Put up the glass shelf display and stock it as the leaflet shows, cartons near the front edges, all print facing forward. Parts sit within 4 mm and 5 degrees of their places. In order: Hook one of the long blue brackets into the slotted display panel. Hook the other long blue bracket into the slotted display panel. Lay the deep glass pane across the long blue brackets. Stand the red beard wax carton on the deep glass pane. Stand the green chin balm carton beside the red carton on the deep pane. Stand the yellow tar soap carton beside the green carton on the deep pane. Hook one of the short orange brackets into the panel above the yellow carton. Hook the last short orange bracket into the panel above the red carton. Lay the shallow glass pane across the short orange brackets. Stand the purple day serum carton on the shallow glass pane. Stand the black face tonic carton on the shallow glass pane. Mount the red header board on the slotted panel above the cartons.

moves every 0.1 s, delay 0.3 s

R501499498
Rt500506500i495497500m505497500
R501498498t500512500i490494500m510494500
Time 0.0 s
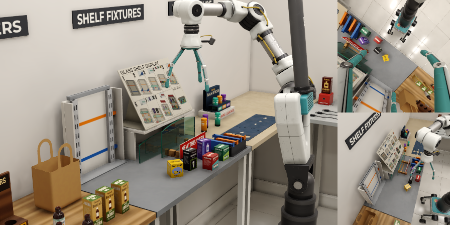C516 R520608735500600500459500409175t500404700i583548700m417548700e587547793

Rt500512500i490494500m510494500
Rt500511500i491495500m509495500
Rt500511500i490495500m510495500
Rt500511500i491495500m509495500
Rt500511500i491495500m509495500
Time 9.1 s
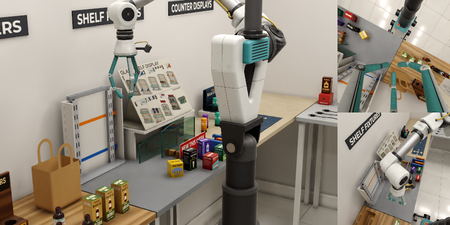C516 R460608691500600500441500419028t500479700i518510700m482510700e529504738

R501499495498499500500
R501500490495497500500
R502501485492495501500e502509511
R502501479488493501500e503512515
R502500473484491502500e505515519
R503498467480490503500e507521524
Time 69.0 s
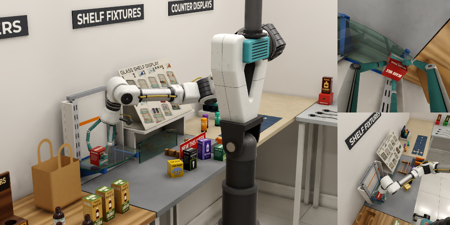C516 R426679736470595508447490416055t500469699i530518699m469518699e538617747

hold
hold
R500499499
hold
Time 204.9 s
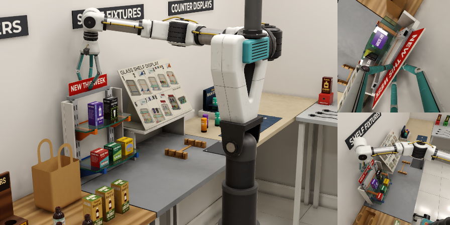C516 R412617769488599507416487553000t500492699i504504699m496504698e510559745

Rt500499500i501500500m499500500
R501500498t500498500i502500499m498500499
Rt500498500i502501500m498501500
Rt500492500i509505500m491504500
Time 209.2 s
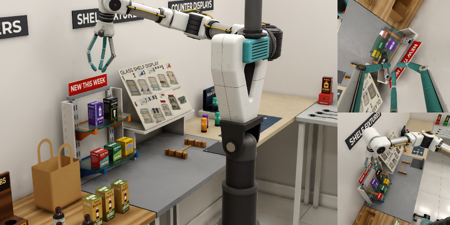C516 R426596760481597513418477552022t500482699i515509699m485509699e527553761

hold
hold
hold
hold
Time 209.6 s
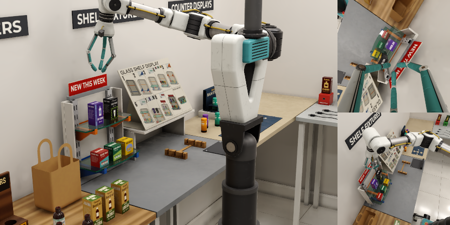C516 R426596760481597513418477552022t500482699i515509699m485509699e527553761

done
